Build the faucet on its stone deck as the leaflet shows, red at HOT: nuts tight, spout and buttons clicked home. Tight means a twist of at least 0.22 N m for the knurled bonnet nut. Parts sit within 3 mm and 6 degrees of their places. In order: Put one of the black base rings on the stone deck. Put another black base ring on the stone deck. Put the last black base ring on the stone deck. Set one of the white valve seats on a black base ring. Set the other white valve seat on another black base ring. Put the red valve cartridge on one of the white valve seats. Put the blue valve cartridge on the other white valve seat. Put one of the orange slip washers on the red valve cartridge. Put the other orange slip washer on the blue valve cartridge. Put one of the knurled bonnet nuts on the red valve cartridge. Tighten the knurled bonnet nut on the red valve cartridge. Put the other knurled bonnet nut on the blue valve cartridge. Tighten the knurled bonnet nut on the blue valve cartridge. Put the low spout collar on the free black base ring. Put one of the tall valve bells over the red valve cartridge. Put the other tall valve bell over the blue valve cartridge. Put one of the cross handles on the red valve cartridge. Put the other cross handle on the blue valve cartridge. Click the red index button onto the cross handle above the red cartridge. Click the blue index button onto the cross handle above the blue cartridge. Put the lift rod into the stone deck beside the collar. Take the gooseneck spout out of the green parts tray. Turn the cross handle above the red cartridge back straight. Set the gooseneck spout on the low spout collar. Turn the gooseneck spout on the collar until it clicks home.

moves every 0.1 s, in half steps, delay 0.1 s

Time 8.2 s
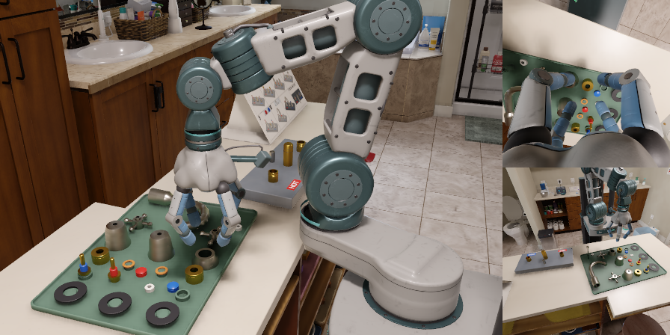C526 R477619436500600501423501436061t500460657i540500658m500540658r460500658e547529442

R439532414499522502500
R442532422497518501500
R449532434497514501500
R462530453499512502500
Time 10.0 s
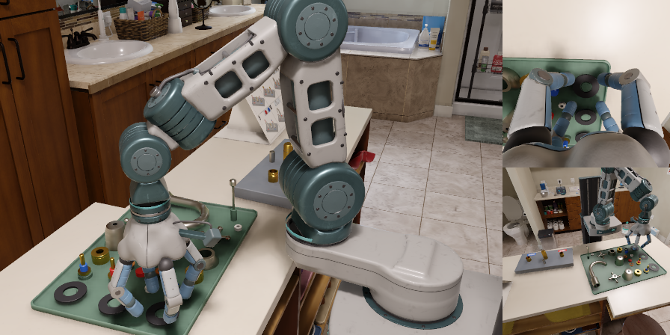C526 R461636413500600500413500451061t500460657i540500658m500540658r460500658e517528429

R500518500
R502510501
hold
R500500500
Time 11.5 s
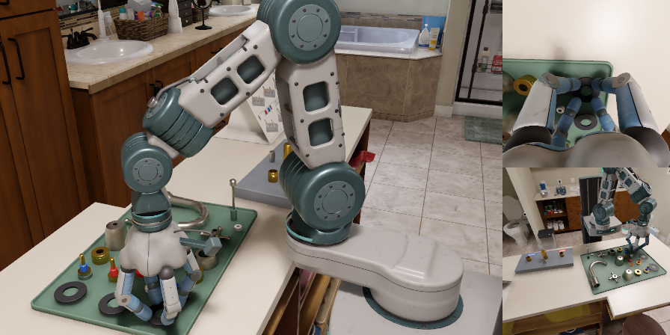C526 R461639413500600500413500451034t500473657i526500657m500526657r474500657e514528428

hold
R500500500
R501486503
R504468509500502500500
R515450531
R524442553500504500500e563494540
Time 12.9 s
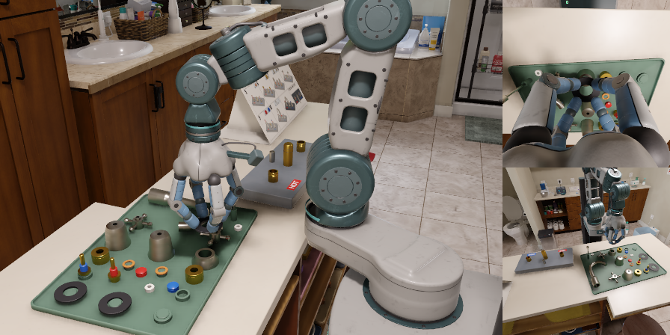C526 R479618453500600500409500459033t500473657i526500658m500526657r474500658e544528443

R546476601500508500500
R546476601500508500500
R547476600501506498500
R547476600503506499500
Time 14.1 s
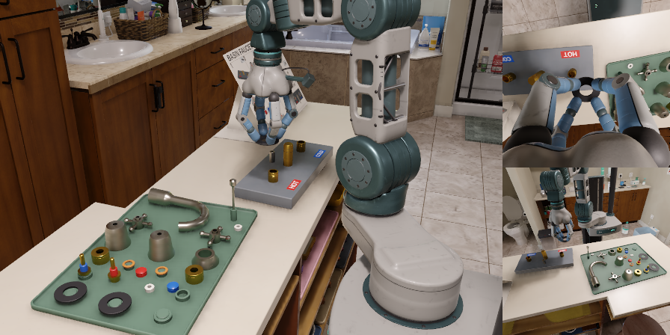C526 R508603519500600499404499472033t500473657i526500658m500526657r474500658e550528460

R546484601503506499500
R545494599502506501500
R543518590502506501500
R534540577
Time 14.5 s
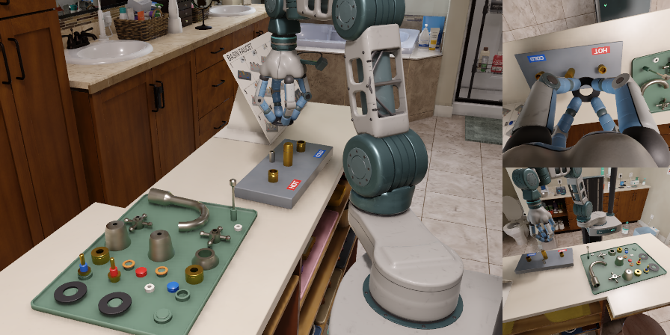C526 R518600540500600499403500476033t500473657i526500658m500526657r474500658e548531474

R521556550503502499500
R508560523
R502548505
R498532499
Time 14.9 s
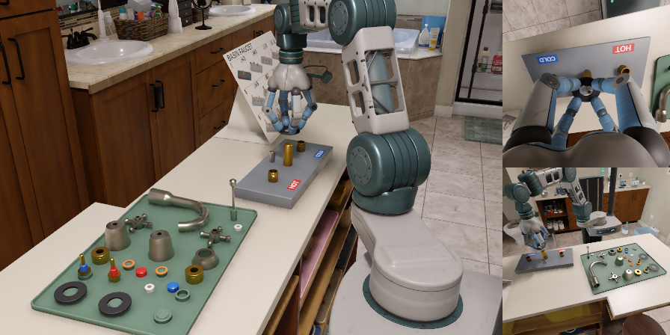C526 R522612550500600499403500477033t500473657i526500658m500526657r474500658e548535484

R498516499
R498506499
hold
hold
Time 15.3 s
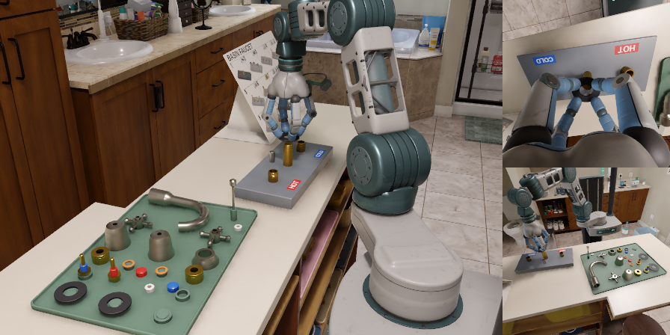C526 R522615550500600500403500478033t500473657i526500658m500526657r474500658e548535484

hold
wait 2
R499512497
R500524496
R500528496
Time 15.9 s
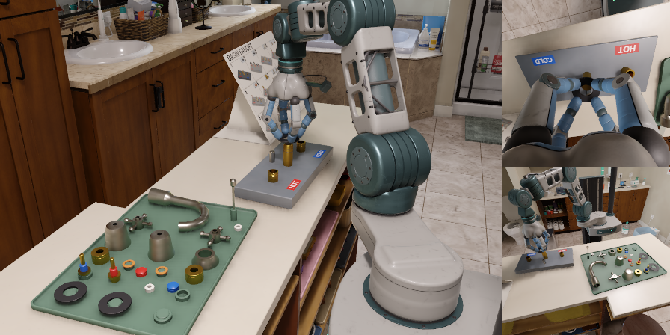C526 R522617549500600500403500478033t500473657i526500658m500526657r474500658e548535484

R499526497
R500534500
R500542500
R500548500
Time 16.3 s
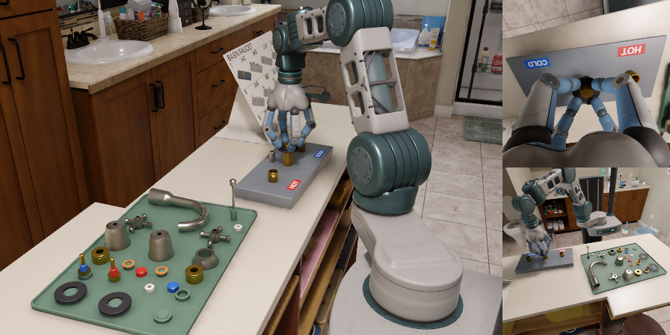C526 R522624549500600500403500478033t500473657i526500658m500526657r474500658e547536485

R500546500
R500536500
R501526498
R501514498
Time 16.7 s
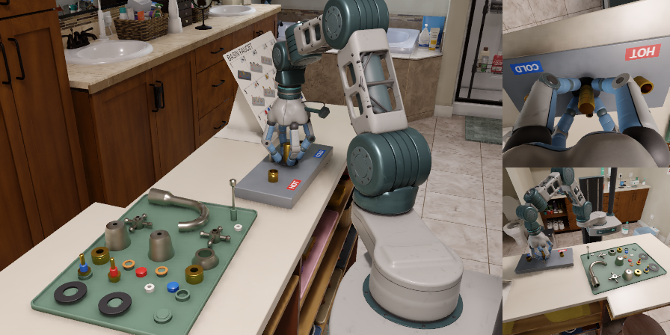C526 R522633549500600500403500478033t500473657i526500658m500526657r474500658e546538488

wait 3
Rt500503498i493500496m500493497r507500496
Rt500494500i505500499m500505500r495500499
Rt500487500i513500500m500514500r486500500
Rt500485500i515500500m500516500r485500500
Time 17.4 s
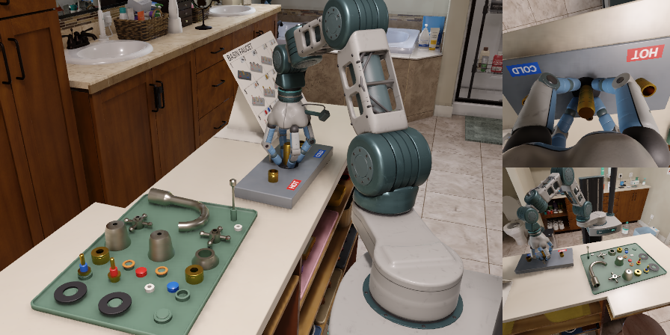C526 R522634549500600500403500478034t500473657i527500657m500526657r474500657e546538488

Rt500491500i511500500m500512500
Ri505500500m500505500r495500500
hold
R500498500e508502502
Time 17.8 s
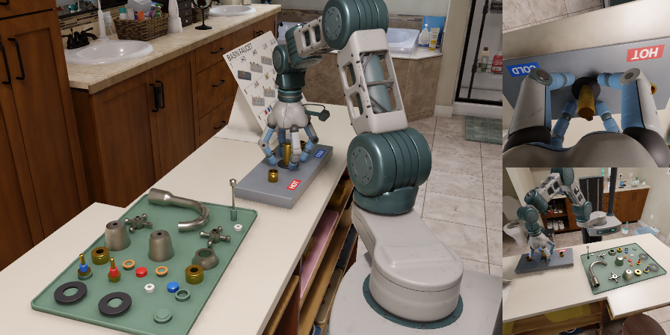C526 R522634549500600500403500478062t500459657i540500657m500540657r460500657e546538488

R500482500
R500462500
R498436499
R494416494
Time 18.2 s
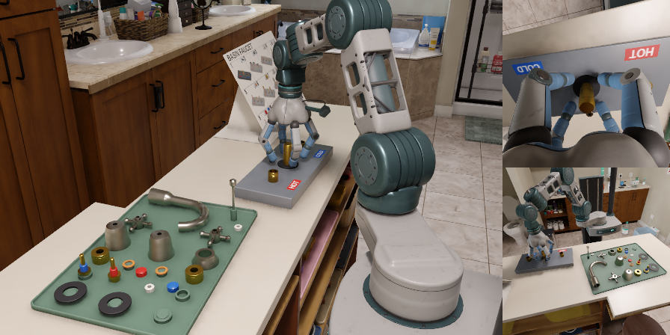C526 R522630549500600500403500478062t500459657i541500657m500541657r459500657e547537487

R483406480
R468410463
R446438440498496499500
R432468423
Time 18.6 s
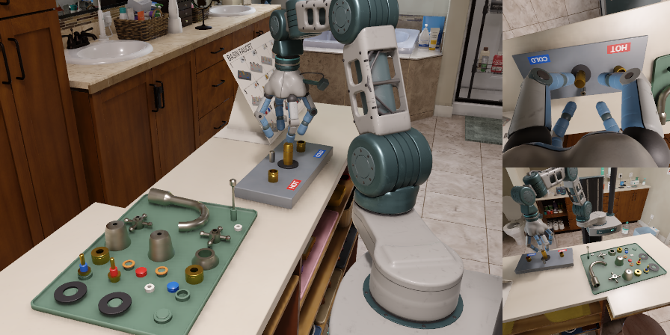C526 R518611545500600501403500478062t500459657i541500657m500541657r459500657e548533480

R425494415498496499500
R423508414500496500500
R425514415500496500500
R425514415497496501500
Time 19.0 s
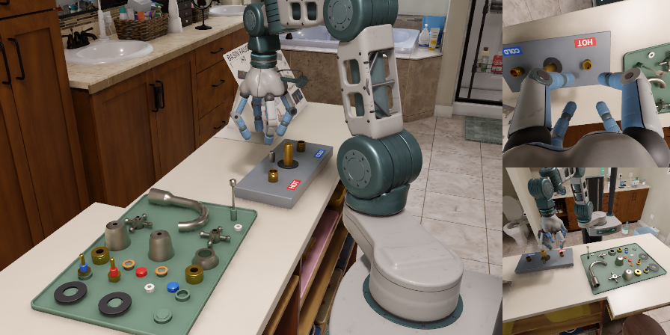C526 R503608528500600501403500475062t500459657i541500657m500541657r459500657e544530469

R426514413497494501500
R427514416
R425512415500496500500
R425514415500494500500
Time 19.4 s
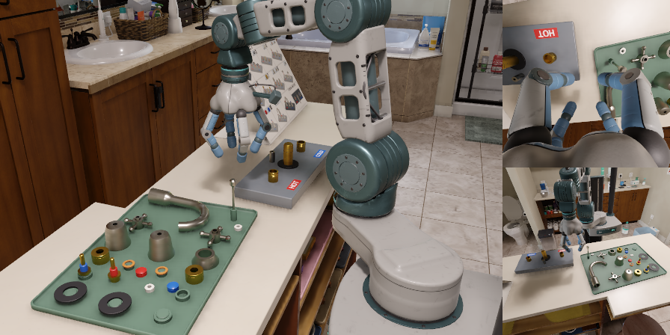C526 R488611509500600500404500472062t500459657i541500657m500541657r459500657e539529461

R426514413
R427514416499496502500e465502484
R427514416499494502500e463502485
R427514416500494500500e456504481
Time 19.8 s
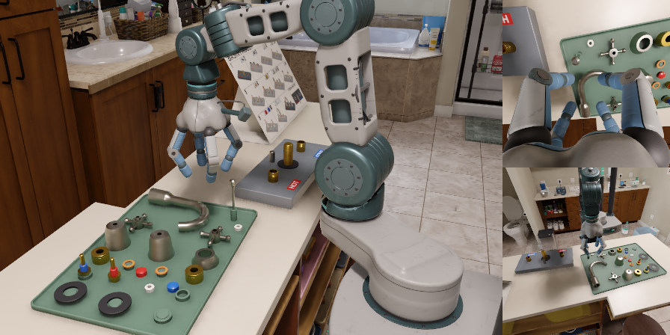C526 R472614491500600501405500469062t500459657i541500657m500541657r459500657e532529456

R424514412500494500500
R423512414499494502500
R427512416
R427514416500496500500
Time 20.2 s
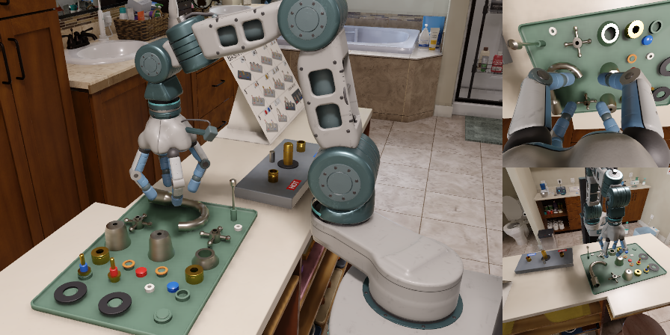C526 R456617472500600501406500465062t500459657i541500657m500541657r459500657e521530451

R425514415500494500500
R425514415
R427514416499496502500
R427514416499496502500
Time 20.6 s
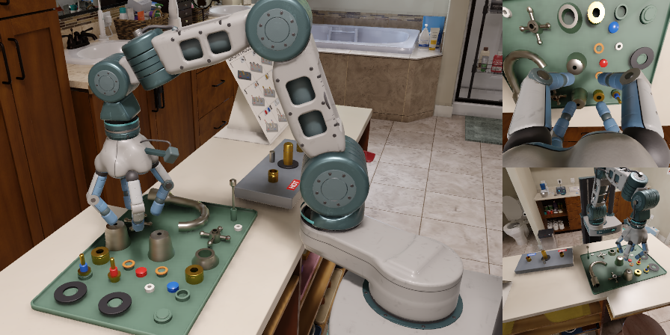C526 R440620454501600501407501462062t500459657i541500657m500541657r459500657e508532444

R427516416499496502500
R429520420499496502500
R439526431
R452530445500498500500
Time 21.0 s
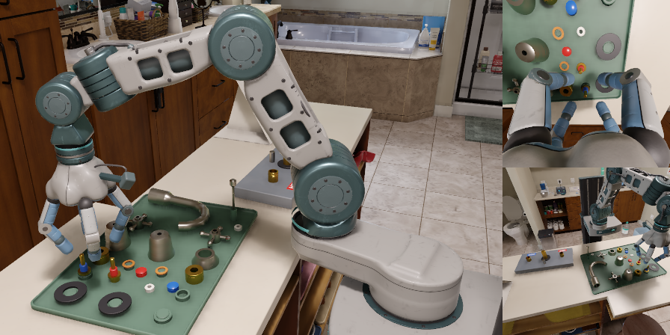C526 R425624435500600500409500459062t500459657i541500657m500541657r459500657e493537436

R470532463
R484530483
R494520494
hold
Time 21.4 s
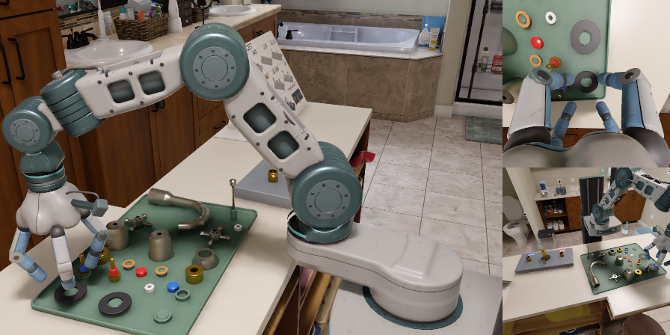C526 R417630427501600500409501459062t500459657i541500657m500541657r459500657e485542430

R500502500
hold
hold
hold
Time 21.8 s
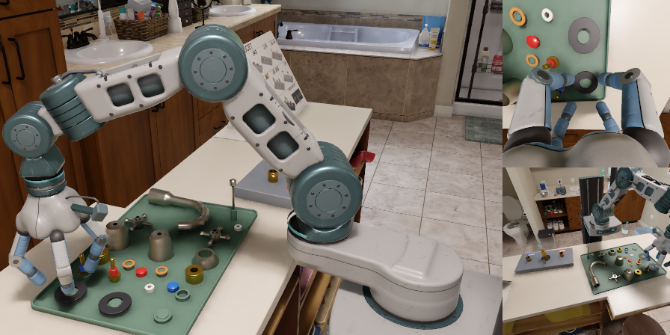C526 R417632427501600500409501459062t500459657i541500657m500541657r459500657e485542430

hold
R502510501499498502500
R502520501
R504528502
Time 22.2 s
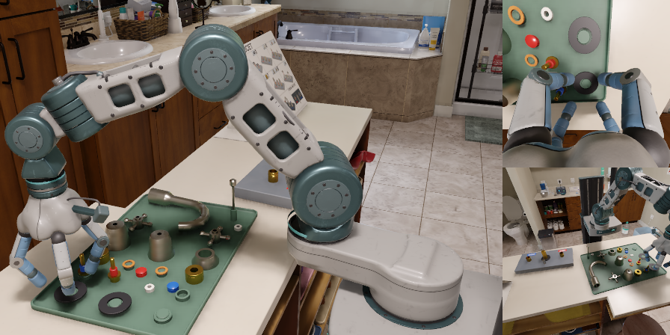C526 R417633427500600500409500458062t500459657i541500657m500541657r459500657e485542431

R502530501
R502526501
R500518500
R500510500
